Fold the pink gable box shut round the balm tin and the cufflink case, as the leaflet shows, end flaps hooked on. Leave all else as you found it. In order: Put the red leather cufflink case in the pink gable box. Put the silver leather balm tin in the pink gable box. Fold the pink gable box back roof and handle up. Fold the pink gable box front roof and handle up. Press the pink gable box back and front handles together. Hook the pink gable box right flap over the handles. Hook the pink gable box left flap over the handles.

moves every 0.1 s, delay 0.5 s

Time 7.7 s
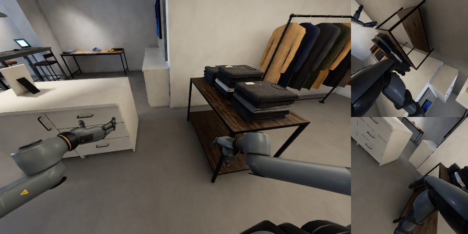C537 R553624337500600500468500595096t517487622i529606623m506607625r482607621e623545255 L409590347461522589410473467096t517513622i529394623m506393625r482393621e372564215 E482538

L498522470482481476500e502492488
L501519472484483479500
L504516475485485482500
L505513477486486484500e502492494
L505509480488488486500e502494495
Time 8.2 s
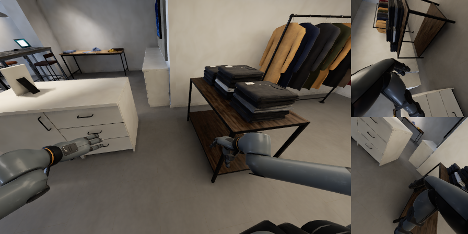C537 R553623337500600500468500595096t517487622i529606623m506607625r482607621e623545255 L398611329463580548426505433096t517513622i529394623m506393625r482393621e373558206 E482538

L506507483490491488500e501494495
L505505487491493491500
L504504490493494493500
L503503493496496496500
hold
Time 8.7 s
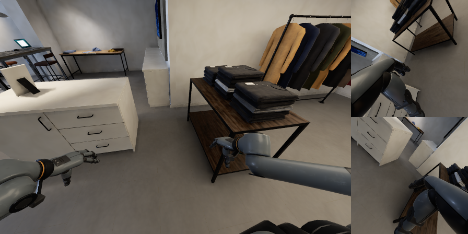C537 R553624337500600500468500595096t517487622i529606623m506607625r482607621e623545255 L400621313487598513452505413096t517513622i529394623m506393625r482393621e374554201 E482538

hold
L500499500500500500500
hold
hold
hold
